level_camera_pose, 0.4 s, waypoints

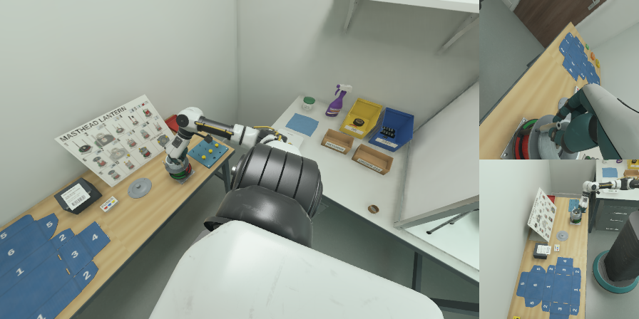R -271 594 420, -20 98 8, -59 -5 -81, 0, tips 15 36 124, 17 57 126, 7 45 63, -10 43 56, -22 42 51. Base. Head -69 54. Camera 1553, 0 81 59, 100 0 0
R432648355480598508441495419000t500500500i500500500m500500500r500500500l500500500 B500500500 E500500

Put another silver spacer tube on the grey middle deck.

R432653355480598508441495419000t501510497i501488495r500499500
